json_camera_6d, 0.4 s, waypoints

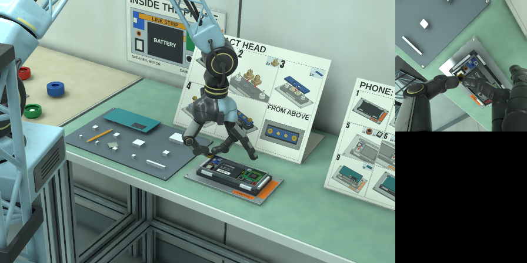R 34 58 1748, -7 87 49, 97 -6 24, 5, tips 0 -16 158, 30 111 167, 0 12 160, -30 111 168. Camera 975, 3 -87 -49
{"arm": {"position": [0.034, 0.058, 1.748], "rotation": [-0.238, -0.490, 0.838, 0.969, -0.058, 0.242], "gripper": 0.005, "thumb": [0.000, -0.016, 0.158], "index": [0.030, 0.111, 0.167], "middle": [0.000, 0.012, 0.160], "ring": [-0.030, 0.111, 0.168]}}

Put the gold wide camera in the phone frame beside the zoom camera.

{"arm": {"position": [0.109, 0.089, 1.707], "rotation": [-0.264, -0.488, 0.832, 0.964, -0.104, 0.246], "gripper": 0.000, "thumb": [0.000, -0.015, 0.157], "index": [0.030, 0.111, 0.167], "middle": [0.000, 0.009, 0.159], "ring": [-0.030, 0.111, 0.167]}}
